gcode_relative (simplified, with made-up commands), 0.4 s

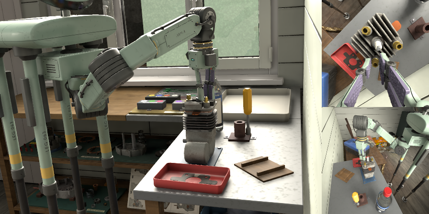R 581 200 233, 0 0 -100, 30 95 0, 19. Base. Camera 1313 -813 536, -65 71 -26, 75 66 -8

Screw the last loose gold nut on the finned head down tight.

G91 G1 X-0.1 Y-2.3 Z0.8 A0.2 B0.0 C47.7 S19.1
